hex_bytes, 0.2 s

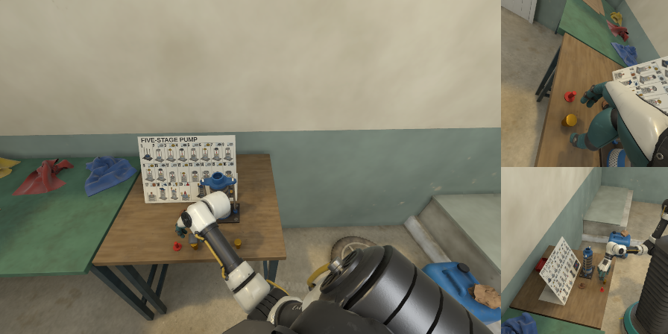R -207 676 406, 0 100 0, -95 0 32, 59, tips 15 10 124, 24 83 125, 6 83 125, -10 40 66, -21 40 59. Base. Head -42 41. Camera 756, 0 65 76, 100 0 0

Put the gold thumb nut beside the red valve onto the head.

80D807818800800800628800800800800800800800800800800800800800800800800800800800800
